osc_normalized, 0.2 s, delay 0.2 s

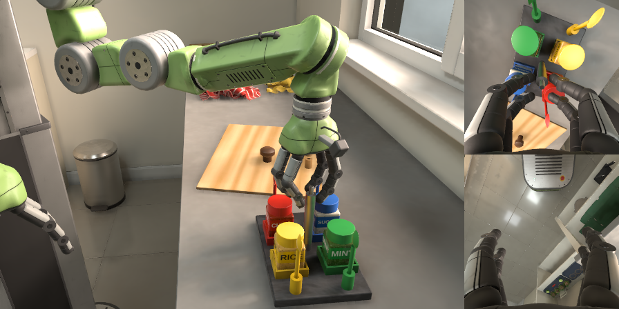R 383 -68 137, 0 0 -100, 0 100 0, 126, tips 18 -74 147, 18 74 147, -18 74 147, -18 -74 147. L 536 378 130, 0 0 -100, -34 -94 0, 22, tips 18 19 147, 18 -19 147, -18 -19 147, -18 19 147. Base. Camera 900 -95 508, -68 57 -46, 65 76 -2

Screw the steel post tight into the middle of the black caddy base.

[0.000, 0.000, 0.000, 0.000, 0.000, 0.000, -1.00, 0.000, 0.000, 0.000, 0.000, 0.000, 0.000, 0.000, 0.000, 0.000, 0.000, 0.000, 0.000, -0.002, -0.003, 0.002, 0.001, 0.000, 0.044, 0.83, 0.000, 0.010, 0.001, 0.000, 0.004, 0.001, 0.000, 0.023, 0.000, 0.000, -0.019, 0.001, 0.000, 0.000, 0.000]
